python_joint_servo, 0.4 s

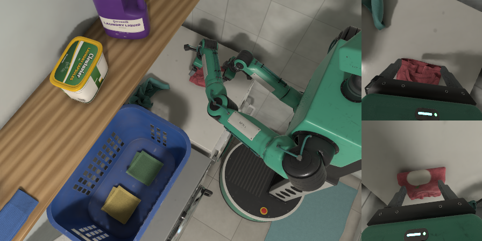R joints -4 -9 1 113 -6 -86 -11, 507 -204 63, 39 4 -92, -13 99 -1, 86. L joints 57 -18 -78 38 37 -71 -111, 662 -183 68, 30 3 -95, 13 -99 1, 107. Torso joints 842. Base. Camera 293 577 1403, 19 -31 -93, -87 -49 -2
right.servo_j([-0.062, -0.156, 0.012, 1.966, -0.097, -1.493, -0.197])
right.gripper.move(0.086)
left.servo_j([0.997, -0.320, -1.364, 0.670, 0.638, -1.241, -1.932])
left.gripper.move(0.107)
torso.move(0.842)
base.move(0.000, 0.000, 0.000)

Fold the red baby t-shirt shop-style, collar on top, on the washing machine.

right.servo_j([-0.078, -0.175, 0.009, 1.968, -0.121, -1.470, -0.168])
left.servo_j([0.997, -0.342, -1.377, 0.627, 0.647, -1.202, -1.977])
torso.move(0.843)
